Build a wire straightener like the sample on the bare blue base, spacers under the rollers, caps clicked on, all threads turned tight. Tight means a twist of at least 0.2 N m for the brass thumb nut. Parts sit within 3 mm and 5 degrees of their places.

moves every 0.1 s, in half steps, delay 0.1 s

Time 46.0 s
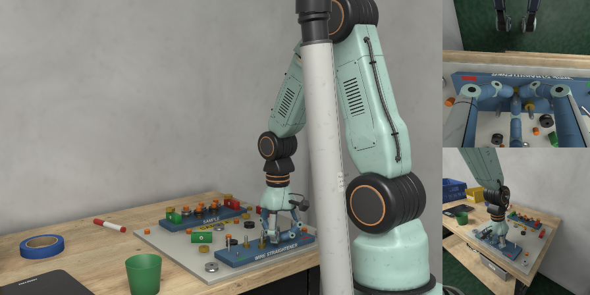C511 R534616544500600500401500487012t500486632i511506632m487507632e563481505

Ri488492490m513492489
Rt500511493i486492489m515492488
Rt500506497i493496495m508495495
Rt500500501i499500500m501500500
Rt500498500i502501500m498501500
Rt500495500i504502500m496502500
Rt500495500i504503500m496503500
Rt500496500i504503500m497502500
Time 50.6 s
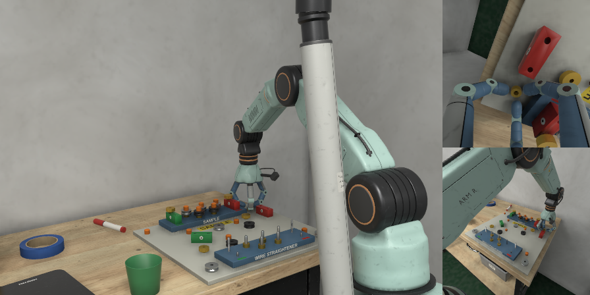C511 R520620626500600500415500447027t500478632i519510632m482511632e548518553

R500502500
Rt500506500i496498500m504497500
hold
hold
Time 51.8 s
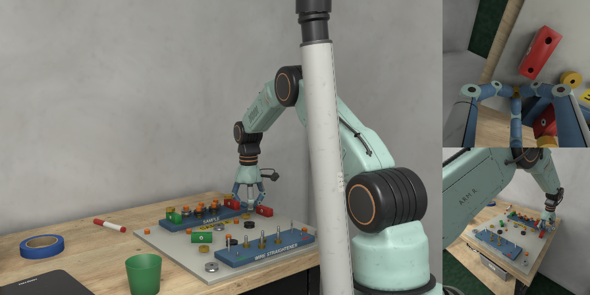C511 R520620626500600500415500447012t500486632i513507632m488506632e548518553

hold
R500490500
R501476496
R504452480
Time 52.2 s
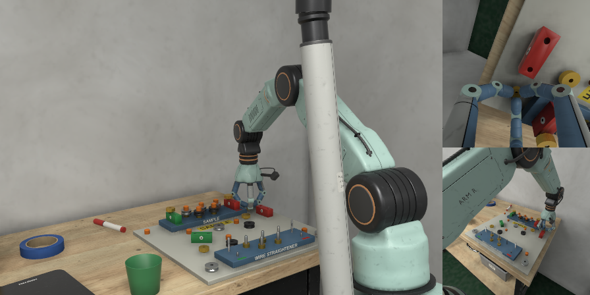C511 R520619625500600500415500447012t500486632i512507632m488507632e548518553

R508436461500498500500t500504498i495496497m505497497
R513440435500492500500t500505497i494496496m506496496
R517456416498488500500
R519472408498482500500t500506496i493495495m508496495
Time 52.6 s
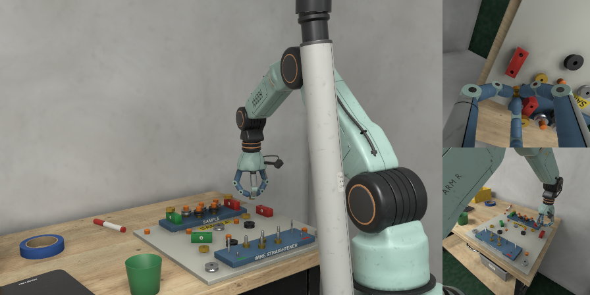C511 R523607615500600501417500444012t500486633i512507632m488507632e551507545

R519484404498476500500i492495494m508495495
R520490402498474500500
R520494402498472500500t500508495i491494493m509494493
R522498400498472500500
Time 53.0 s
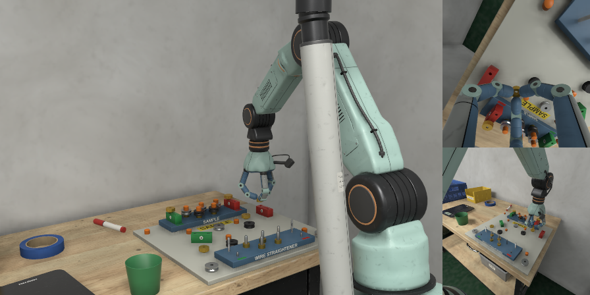C511 R527604594500600500428500430012t500486633i512507632m488507632e555494530

R522500400498474500500t500509494i489493492m511494492
R520502402500474500500
R519502404500474500500t500510493i488493491m512493491
R519504408498474500500i487492490m513492490
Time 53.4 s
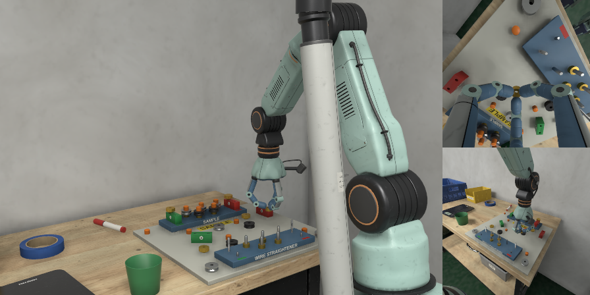C511 R531604572500600501444501417012t500486633i512507633m488507632e561485515

R519504418498474500500
R513506437498478500500t500511492i486492489m514492489
R509508457498484500500t500512491i485491488m515491488
R505508476498492500500
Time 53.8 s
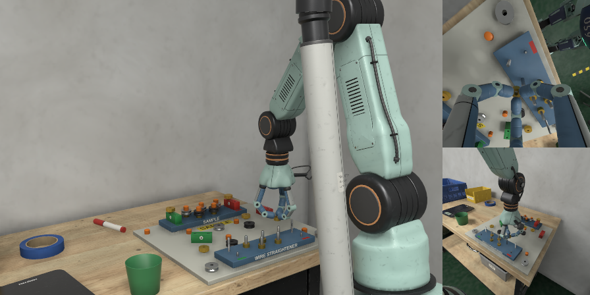C511 R535605556500600501459500409012t500486633i512507632m488507632e565481504

R502504490
R501502496
hold
hold
hold
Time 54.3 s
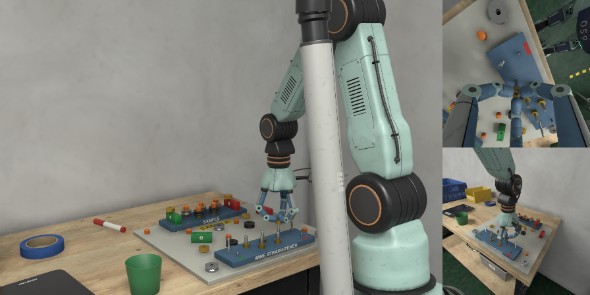C511 R535606554500600500461500408012t500486633i512507632m488507632e566480503

hold
R500502500
R498506500
R498510500
R500510502
R500510502
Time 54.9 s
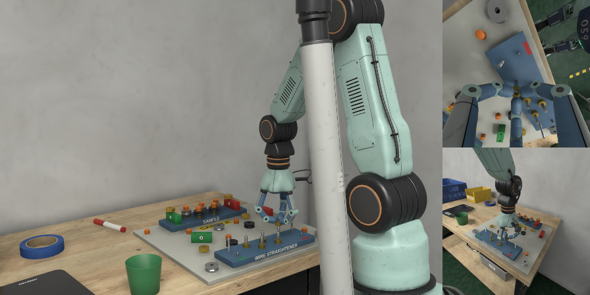C511 R535607554500600500461500408012t500486633i512507632m488507632e565481504

R500510500
R500510498
R500510500
R500508500
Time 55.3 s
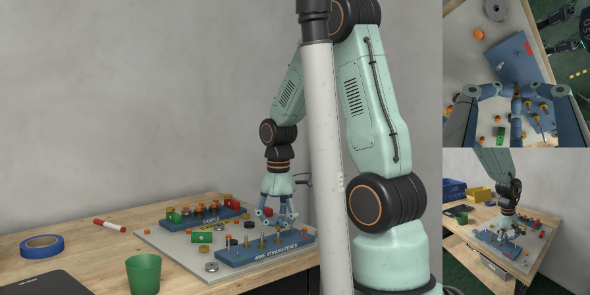C511 R535610554500600500461500408012t500486633i512507632m488507632e564481505

R500508500
R500510500
R500510500
R500510500
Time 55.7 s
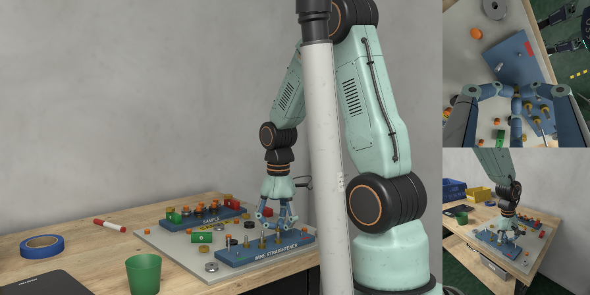C511 R535612554500600500461500408012t500486633i512507632m488507632e564482507

R500510500
R500510500
R500508500
R500508500
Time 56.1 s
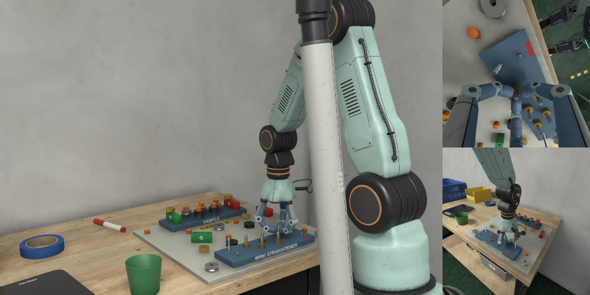C511 R535614554500600500461500408012t500486633i512507632m488507632e562483509

R500510500
R500508500
R500504500
hold
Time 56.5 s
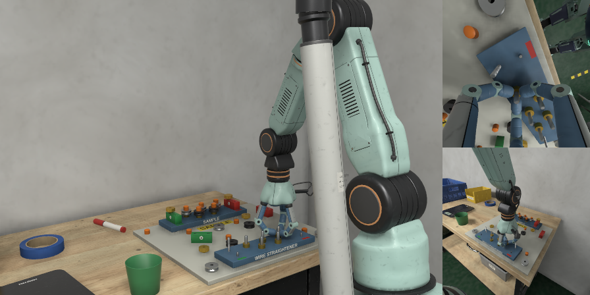C511 R535615554500600500461500408012t500487633i512507632m488507632e562483510

hold
Rt500506496i492495495m508495495
Rt500500501i499500500m501500500
Rt500498500i502501500m498501500
Rt500495500i504502500m496502500
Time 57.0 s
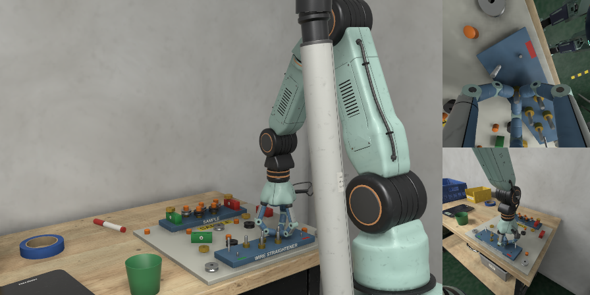C511 R535616554500600500461500408012t500487633i512507633m488507633e562483510

Rt500494500i505503500m495503500
Ri503502500
Ri502501500m498501500
hold
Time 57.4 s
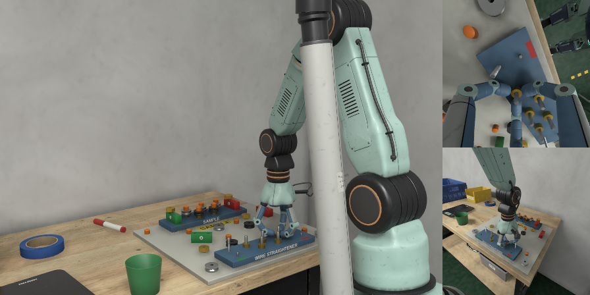C511 R535616554500600500461500408022t500481633i516509633m484509633e561483510

R500494500
R500484500
R489468492
R472454476
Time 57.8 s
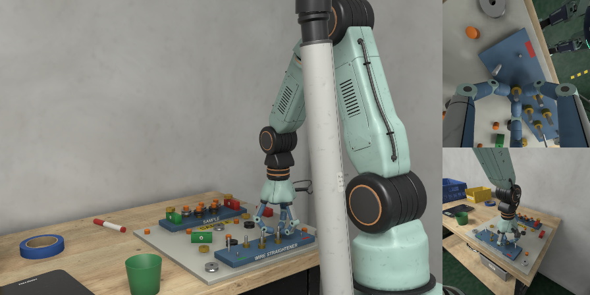C511 R535613554500600500461500408023t500480633i517510633m483510633e562483509

R453452460500496500500t500491500i508505500m492505500
R437466447500490500500
R428480441500482500500m493504500
R425490438498478500500
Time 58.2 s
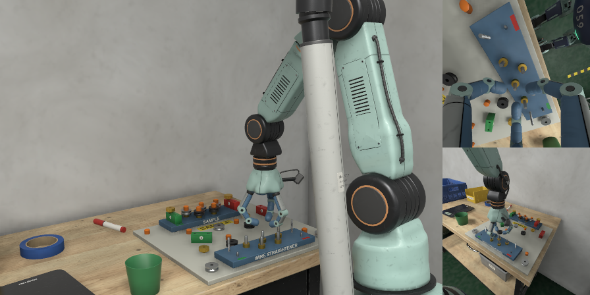C511 R524605544500600501466501406037t500473633i523513633m477513633e566480501

R425498436498474502500
R424502434498472502500
R425506436500472502500
R425514436500472502500
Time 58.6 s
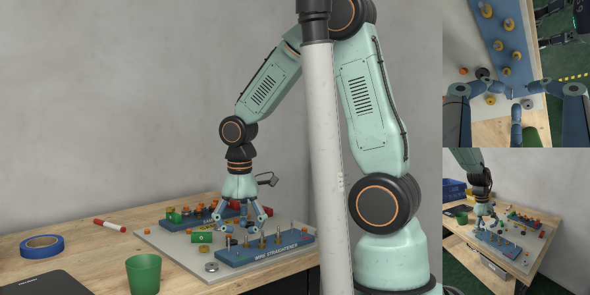C511 R507604530501600501485501401041t500471633i525514633m475514633e562480500

R432524441498474502500
R441534449498474502500
R455538462498474502500
R474536478498480502500
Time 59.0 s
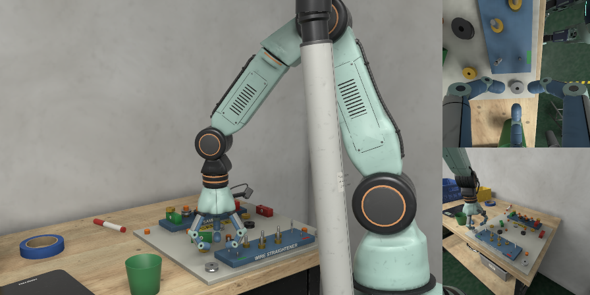C511 R494610518500600500505500400041t500471633i525514633m475514633e552483501

R489528492500488502500
R496518497500494500500
R500510498
hold
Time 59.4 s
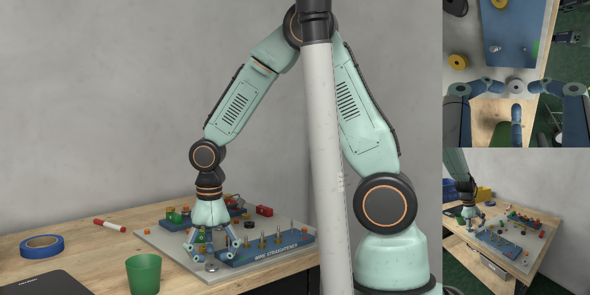C511 R491615516501600500513500401041t500471633i525514633m475514633e545486502

hold
hold
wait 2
R498508502
R498514502500500502500
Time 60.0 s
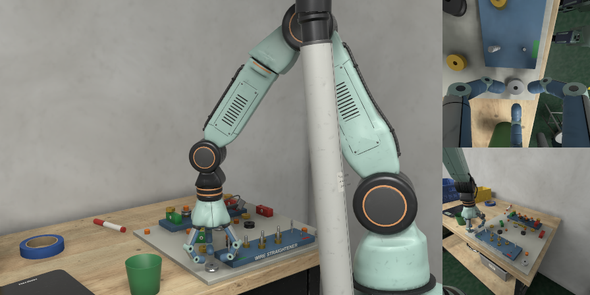C511 R491615516500600500513500401041t500471633i525514633m475514633e545486502

R498516502
R500516500
R500514500
R500510500
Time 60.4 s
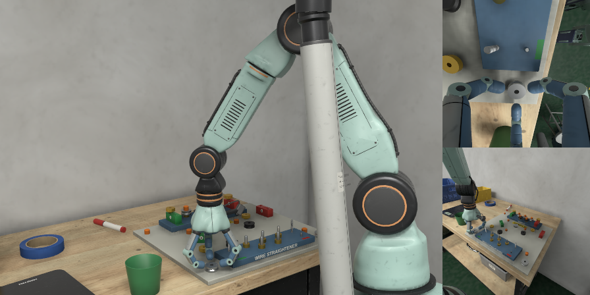C511 R491619516500600500513500401041t500471633i525514633m475514633e543487503

R500506500
R500506500
hold
hold
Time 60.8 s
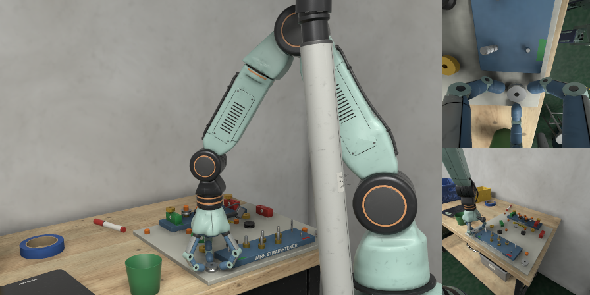C511 R491620516500600500513500401041t500471633i525514633m475514633e541488503

Rt500507500i496497500m504497500
hold
Ri496497500m504498500
Rt500503500i495498500m504498500
Rt500502500i495498500m504498500
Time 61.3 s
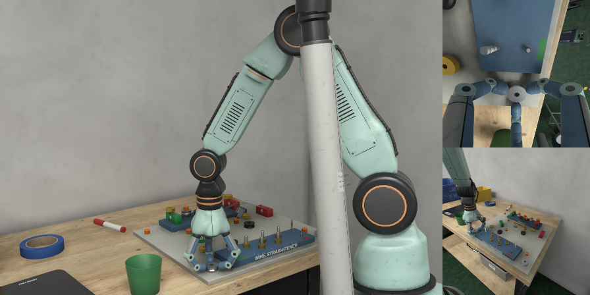C511 R491620516500600500513500401032t500478633i521512633m479512633e541488503

Rt500502500i499500500m504498500
Rt500500498i497498498m503499498
Rt500504496i492495494m508496494
Rt500507495i487493492m511494492
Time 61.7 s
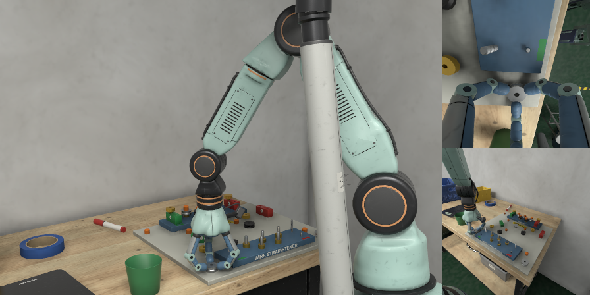C511 R491620516500600500513500401028t500479633i520511633m481511633e541488503

Ri489494493m510494494
hold
hold
R500492500
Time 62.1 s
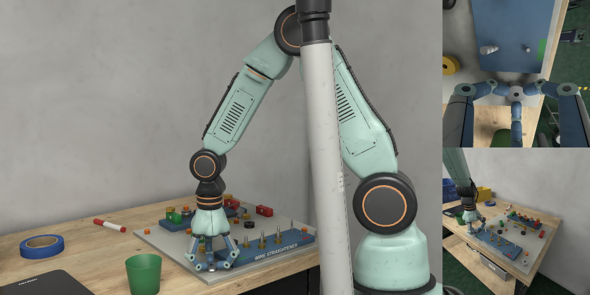C511 R491620516500600500513500401026t500479632i519510632m483510631e541488503

R502478500500502500500
R505454505500508498500
R512434513500516498500
R529436530500524500500t500508496i488494493m510493493
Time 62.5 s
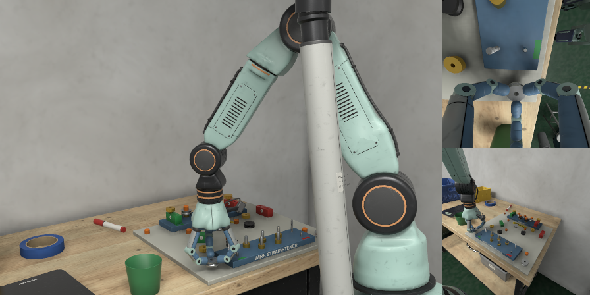C511 R491615517500600500510500401025t500479632i518510632m483510632e545486502

R545448548500530500500t500509495i486493492m512492492
R558470559500534500500t500510493i485492490m513491490
R561488561500534498500
R556498558500534498500t500510494
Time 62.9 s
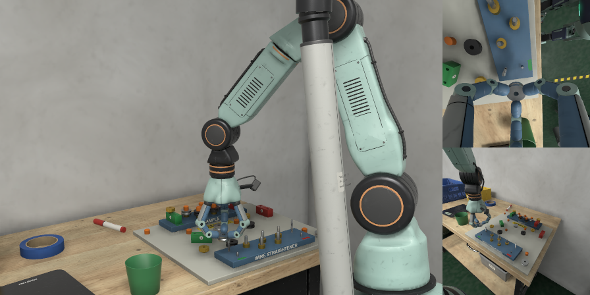C511 R500604526499600500489500401025t500479632i518510632m483510632e558481500

R549504551500534498500
R535508538500528498500
R523510525502520500500
R512508513502512500500
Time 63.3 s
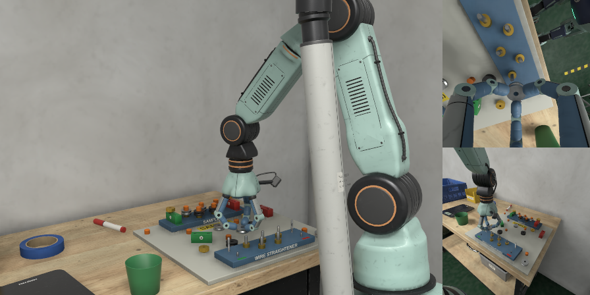C511 R511604537500600499466499406025t500479632i518510632m483510632e561481501

R505506505
R502504500500500498500
hold
hold
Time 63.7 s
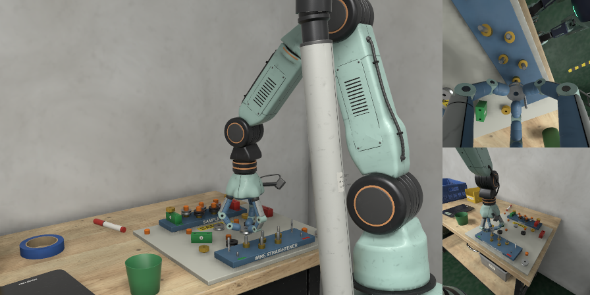C511 R513606538500600500461500408025t500479632i518510632m483510632e561481502

hold
hold
R500502500
R500506500
R500508500
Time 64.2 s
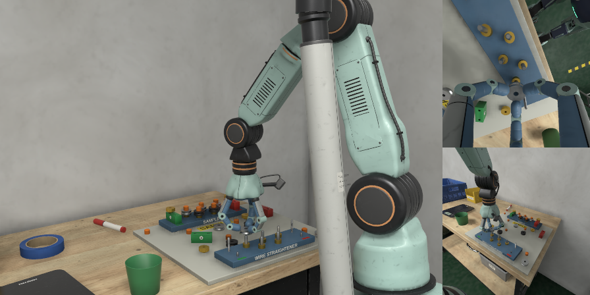C511 R513606538500600500461500408025t500479632i518510632m483510632e561481502

R500508500
R500508500
R500510500
R500510500
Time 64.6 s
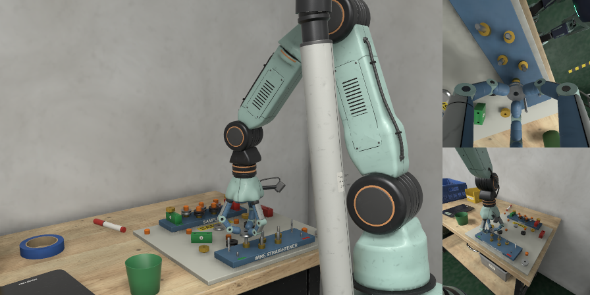C511 R513608538500600500461500408025t500479632i518510632m483510632e560482503

R500510500m512490490
R500508500
R500508500
R500508500
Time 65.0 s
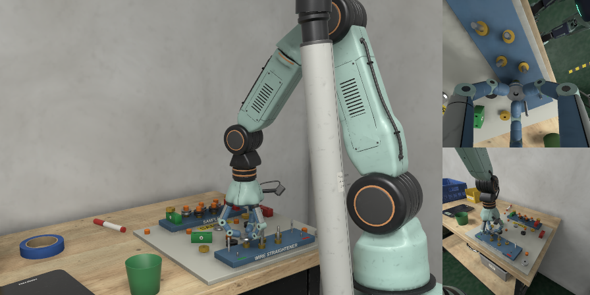C511 R513610538500600500461500408025t500479632i518509632m482510632e558482504

R500510500
R500510500
R500510500
R500506500
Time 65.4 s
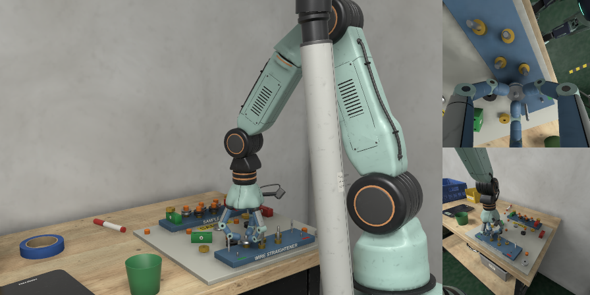C511 R513613538500600500461500408025t500479632i518509632m482509632e557483505

Rt500507496i490495494m508493494
hold
Rt500508495i489495493m509493494
Rt500507496i490495494m508493495
R500502500t500504498i495497497m504496497
Rt500500501i499500500m501500500
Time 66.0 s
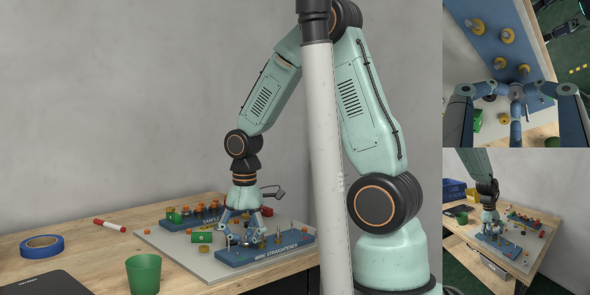C511 R513613538500600500461500408025t500479632i518509632m482509632e556483506

Rt500498500i502501500m498501500
Rt500495500i504502500m496502500
Ri504502500
Ri503502500m497502500
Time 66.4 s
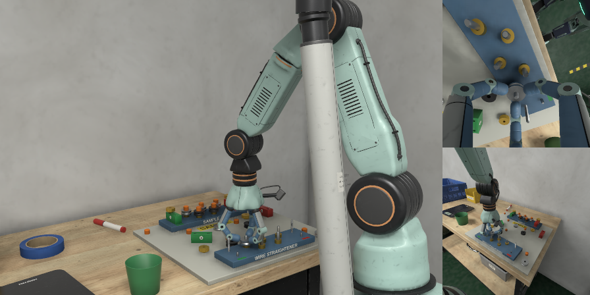C511 R513613538500600500461500408030t500476632i520510632m480510632e556483506

Ri502502500
Rm499502501
R500494500
R500482502
R497474505500504502500t500498500i502502500m497502500
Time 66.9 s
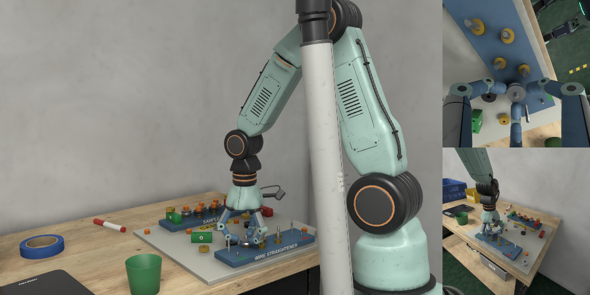C511 R513613538500600500461500408036t500474632i523513632m478512632e556483506

R494474509500512502500
R491478514500520500500
R488484520500528500500
R482488527500532500500
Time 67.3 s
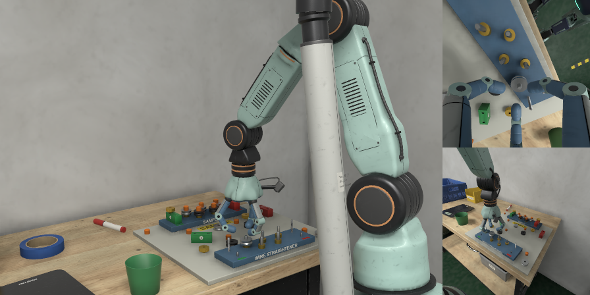C511 R511607540500600500453500412041t500472632i525514632m475514632e559482504

R479494533500534500500
R479502533500534500500
R482508531500534500500
R485514525500534500500
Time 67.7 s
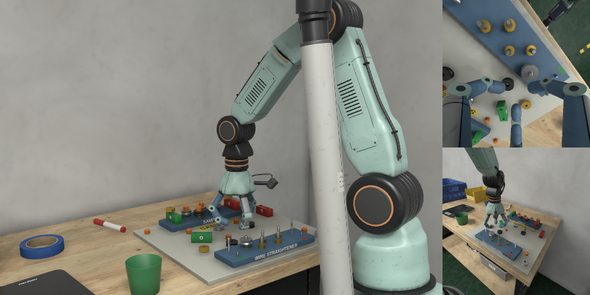C511 R507606547500600500433499426041t500472632i525514632m475514632e556484507

R488520520500534500500
R491522513500534500500
R494520509500534500500
R497518505500534500500
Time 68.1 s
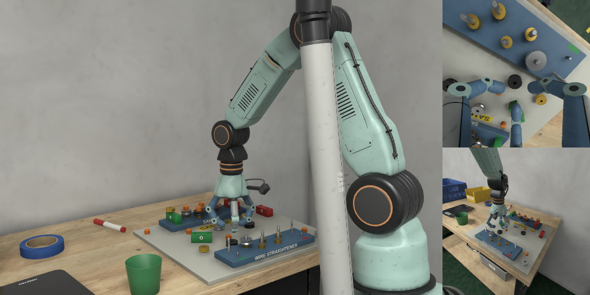C511 R504610551500600499416499446041t500472632i525514632m475514632e552486511

R500516502500534500500
R500512502500534500500
R500510500500534500500
R500508500500530500500
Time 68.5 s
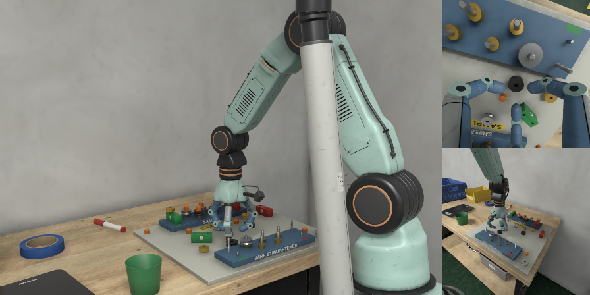C511 R504613552500600499405499469041t500472632i525514632m475514632e549488513

R500506500500524500500
R500504500500516500500
hold
hold
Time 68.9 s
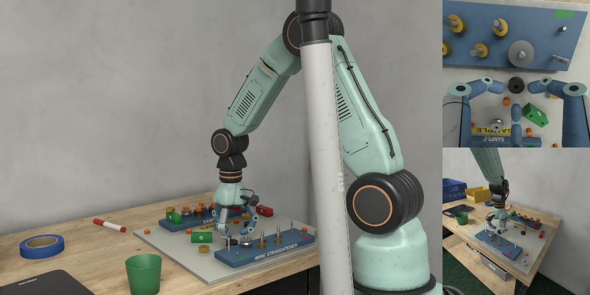C511 R504615552500600499401499487041t500472632i525514632m475514632e549488514

hold
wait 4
R500510500502500498500
R500518500
R500518500
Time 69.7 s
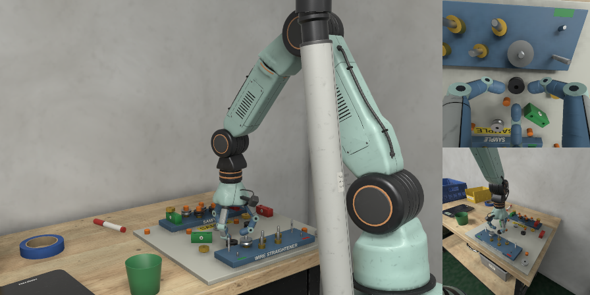C511 R504615552500600500401500488041t500472632i525514632m475514632e548488514

R500516500
R500514500
R500510500
R500508500
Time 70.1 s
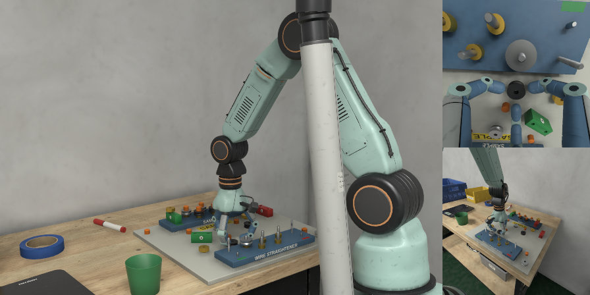C511 R504619552500600500401500488041t500472632i525514632m475514632e546490516

hold
R500502500
Rt500506500i496498500m504498500
hold
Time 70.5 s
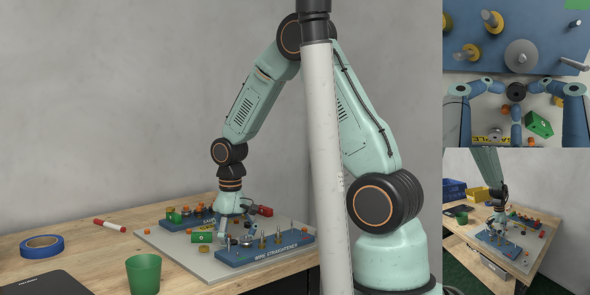C511 R504620552500600500401500488041t500472632i525514632m475514632e546490516

Ri496498500
Rt500503500i496498500m504498500
Rt500502500i496498500m504498500
Rt500502500i496497500m504498500
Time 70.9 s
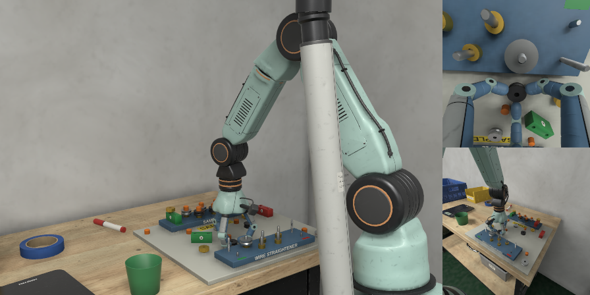C511 R504620552500600500401500488031t500478632i521512632m479512632e546490516

Rt500499500i501500500m504498500
Rt500502498i495497497m505497497
Rt500507496i489494493m510494493
R500502500t500510494i486492491m512493491
